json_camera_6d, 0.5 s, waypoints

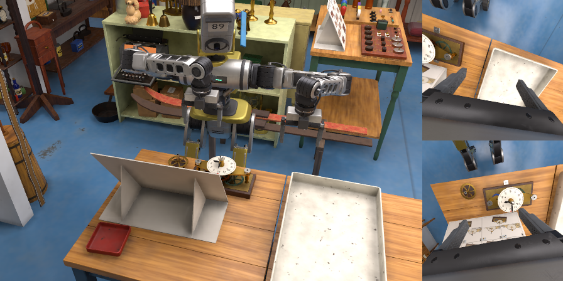R -31 -67 1419, 1 80 59, 98 11 -16, 110. L 304 0 1378, 0 80 60, 98 11 -16, 110. Base. Camera 1049, 0 -80 -59
{"right": {"position": [-0.031, -0.067, 1.419], "rotation": [0.191, -0.584, 0.789, 0.982, 0.110, -0.157], "gripper": 0.110}, "left": {"position": [0.304, 0.000, 1.378], "rotation": [0.192, -0.585, 0.788, 0.981, 0.112, -0.155], "gripper": 0.110}, "base": [0.000, 0.000, 0.000]}

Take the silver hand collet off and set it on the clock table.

{"right": {"position": [-0.008, -0.054, 1.414], "rotation": [0.234, -0.578, 0.782, 0.972, 0.135, -0.191], "gripper": 0.070}, "left": {"position": [0.301, 0.013, 1.385], "rotation": [0.192, -0.585, 0.788, 0.981, 0.113, -0.155], "gripper": 0.070}, "base": [0.000, 0.000, 0.000]}
